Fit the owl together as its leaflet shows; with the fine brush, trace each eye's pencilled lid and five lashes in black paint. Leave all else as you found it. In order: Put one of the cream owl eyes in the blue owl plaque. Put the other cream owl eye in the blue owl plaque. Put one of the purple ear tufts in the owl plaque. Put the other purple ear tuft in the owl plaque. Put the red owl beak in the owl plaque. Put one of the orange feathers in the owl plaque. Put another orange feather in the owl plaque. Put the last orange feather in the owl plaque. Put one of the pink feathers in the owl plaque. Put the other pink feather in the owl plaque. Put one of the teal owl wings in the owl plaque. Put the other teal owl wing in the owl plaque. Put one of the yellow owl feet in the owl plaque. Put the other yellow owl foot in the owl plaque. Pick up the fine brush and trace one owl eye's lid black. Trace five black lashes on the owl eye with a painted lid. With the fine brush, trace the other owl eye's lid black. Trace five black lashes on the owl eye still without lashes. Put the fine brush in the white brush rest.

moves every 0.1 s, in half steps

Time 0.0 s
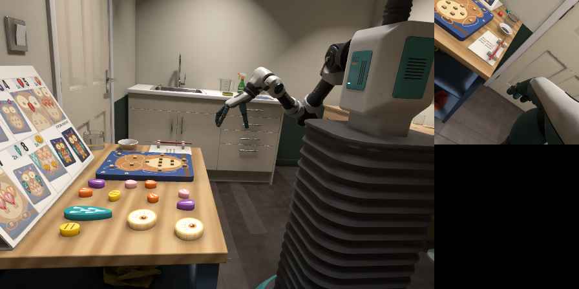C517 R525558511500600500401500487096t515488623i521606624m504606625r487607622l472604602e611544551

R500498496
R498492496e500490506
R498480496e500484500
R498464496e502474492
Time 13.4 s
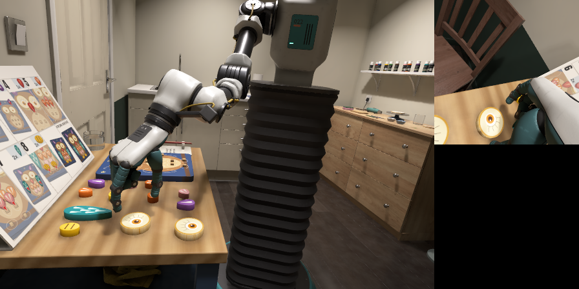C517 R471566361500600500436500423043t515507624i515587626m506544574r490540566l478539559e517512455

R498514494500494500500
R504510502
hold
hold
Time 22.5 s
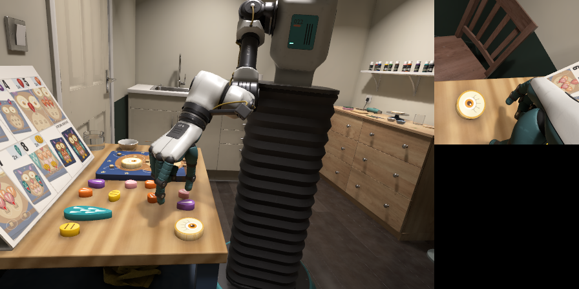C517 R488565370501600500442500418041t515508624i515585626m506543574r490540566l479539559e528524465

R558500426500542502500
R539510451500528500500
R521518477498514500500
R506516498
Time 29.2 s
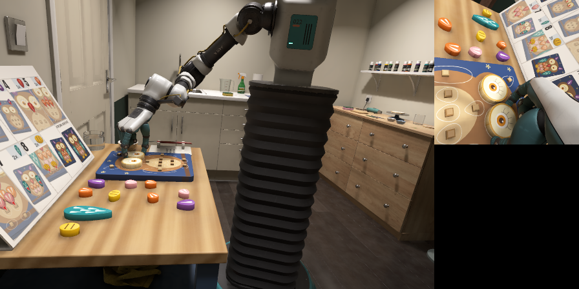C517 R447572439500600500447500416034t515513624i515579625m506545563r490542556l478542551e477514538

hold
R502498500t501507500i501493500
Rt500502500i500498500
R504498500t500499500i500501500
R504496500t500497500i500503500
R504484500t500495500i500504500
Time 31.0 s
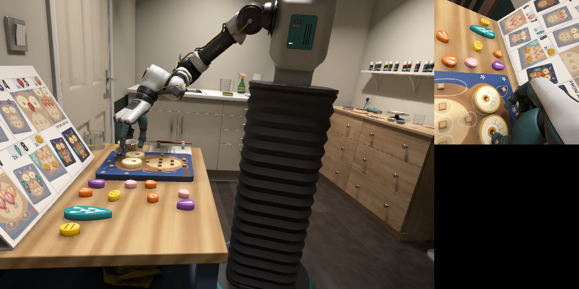C517 R445565434500600500449500414025t515519624i515575626m506543574r490540566l478539559e474512534

R481496405500492500500t500506499i500492499m500500497r500501498l500501498
R479496399500490500500t500499500i500497500m500501500r500500501l501500500
R479496399500490502500t500503499i500494499m500501500r500500499l501500500
R479496401500490502500t500500501i500502500m500500502r500500501l500500501
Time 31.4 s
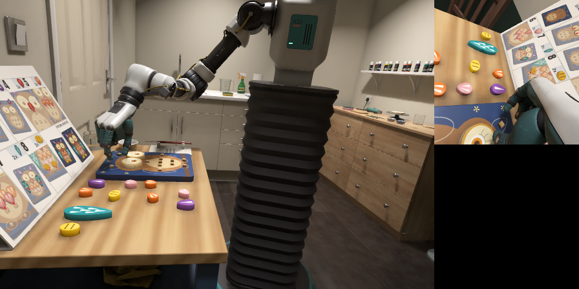C517 R441565415501600500454500411020t515521624i515570625m506544573r490540565l479539559e482523510

R480498407500490502500l500500501
R484500420498490500500t500499500
R490508444
R495514474500498502500
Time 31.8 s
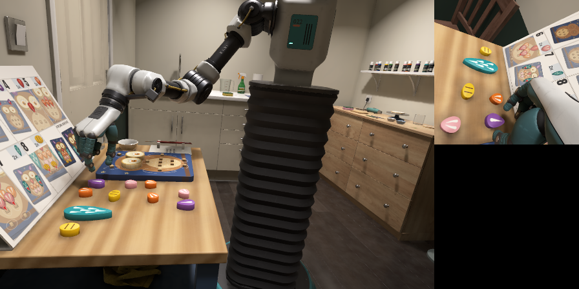C517 R438567398501600500460501408021t515522624i515572625m506543574r490540566l479539560e487522490

R500514492
R502506502
hold
hold
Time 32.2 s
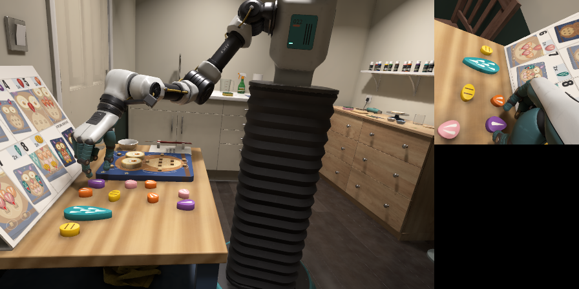C517 R437569397500600500460500408021t515521624i515572625m506543574r490540566l479539560e488522488

hold
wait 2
R502496504
hold
hold
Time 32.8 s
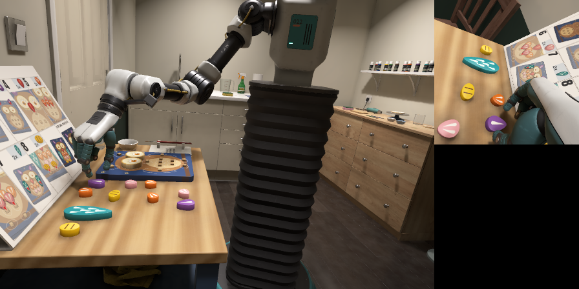C517 R437569397500600500460500408021t515521624i515572625m506543574r490540566l479539560e488522488

hold
R504514502498498500500
R504530502498494500500
R504538502
R502528500
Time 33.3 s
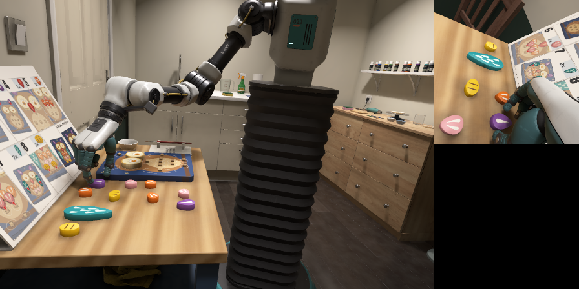C517 R437573398500600500463500407021t515521624i515572625m506543574r490540566l479539560e489522488

R504516502
hold
R502496502
hold
hold
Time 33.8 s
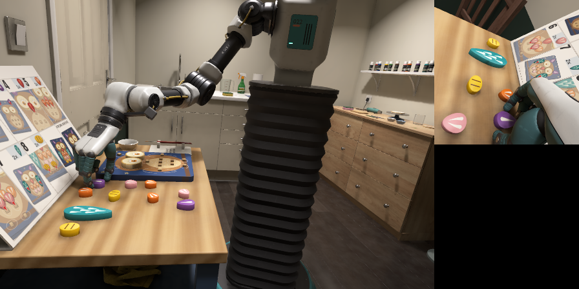C517 R437577398500600500463500407021t515521624i515572625m506543574r490540566l479539560e489522487

Rt500505500i500496500
hold
Ri500496500
Rt500503500i500495500
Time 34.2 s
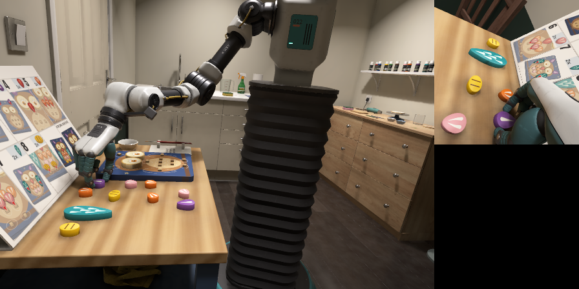C517 R437577397500600500463500407015t515526624i515568625m506543574r490540566l479539560e489522487

Rt500503500
Rt500503500i500495500
Ri500497499
Rt500507499i501493498m500500497r500500497l500500498
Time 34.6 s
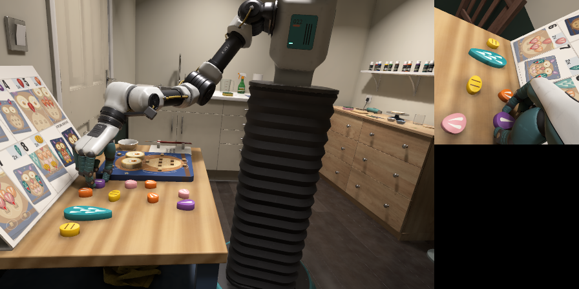C517 R437577397500600499463500407013t515527624i515566626m506543574r490540566l479539560e489522487

R502484502t500508498i501492498l501500497
R502464502t500509498i501491498m500500497r500500497
R502446510500502500500m500500497r500500497l501501497
R503438526500504500500m500500497r500500497
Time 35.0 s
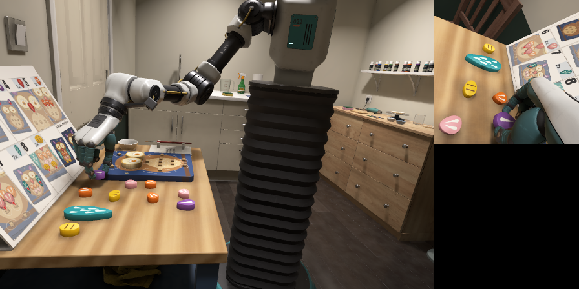C517 R437570399500600500462500408012t515527624i515565625m506543570r490540562l479540556e488522489

R501450552500508500500t501509498m500500497r500500497l500500498
R498470582500514500500m500500497r500500497l500500498
R497490600502516500500
R497496604500516500500m500500497r500501498l500501498
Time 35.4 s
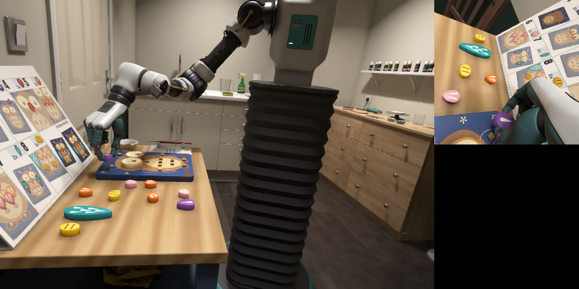C517 R436565415499600500453500412012t515527624i515565625m506544566r491540558l479540553e481522507

R497498606500518500500
R497498604500518498500
R499500598500516498500m500501498r499501498l500501499
R500502588500514498500
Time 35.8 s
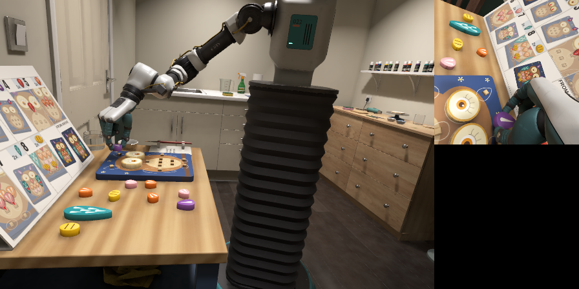C517 R435565434500600499444499417012t515527624i515565625m506544564r490541557l479541552e470509532

R500508562502510500500
R501514534502506500500
R504516510
hold
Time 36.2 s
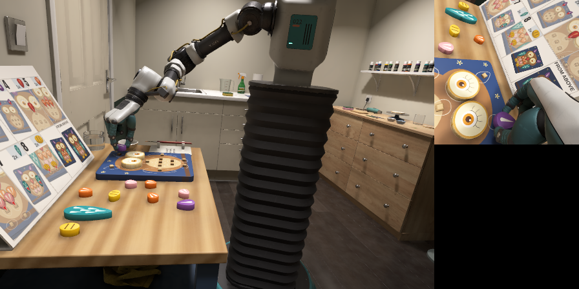C517 R435568443500600500440500420012t515527624i515565625m506545563r490542556l478542551e467500539

hold
hold
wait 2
R500498498
hold
